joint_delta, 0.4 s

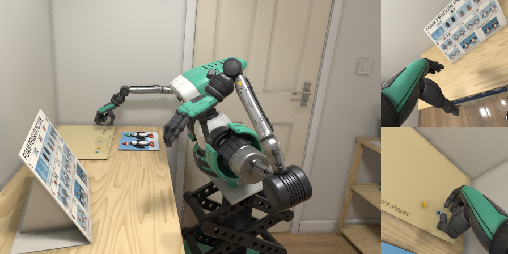R joints 69 111 -50 97 103 -49 2, 500 -583 31, -1 1 -100, 98 -18 -1, 6, tips 17 31 106, 18 62 108, 6 43 74, -10 40 66, -22 39 59. L joints 158 90 -65 125 110 -115 40, 339 330 273, 1 0 -100, -100 1 -1, 96, tips 15 12 123, 21 -106 124, 4 -106 125, -13 -107 122, -28 -104 102. Torso joints 66. Base. Camera 609 1104 561, -32 -90 -29, -95 31 7

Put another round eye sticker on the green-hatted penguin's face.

R497502486508496519503501t500501500i500500500m500500500r500500500l500500500 B500500500
